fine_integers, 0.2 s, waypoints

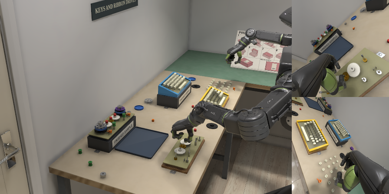R 384 -558 996, 1 0 -100, 86 50 1, 10, tips 17 29 106, 17 65 108, 6 43 74, -10 40 66, -21 39 59. L 451 291 882, 0 -1 -100, -99 15 0, 11, tips 18 -29 106, 17 -65 108, 7 -44 73, -10 -41 64, -21 -39 59. Base. Camera 87 1541 1687, 36 -84 -41, -92 -40 0
38392,-55827,99553,15608,27201,51,998,1720,2928,10600,1749,6506,10753,635,4345,7378,-957,4008,6587,-2126,3904,5947,45120,29123,88178,20419,-23815,79,1055,1758,-2869,10647,1749,-6496,10761,665,-4352,7332,-980,-4068,6394,-2144,-3922,5862,0,0,0

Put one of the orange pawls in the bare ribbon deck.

38465,-55793,99509,15611,27211,56,1025,1808,2934,10690,1740,6486,10740,632,4390,7428,-965,4033,6510,-2066,3900,5926,54241,20677,89289,20274,-23942,165,1143,1732,-2883,10671,1728,-6490,10751,666,-4359,7293,-982,-4069,6531,-2131,-3929,5823,9,8,0
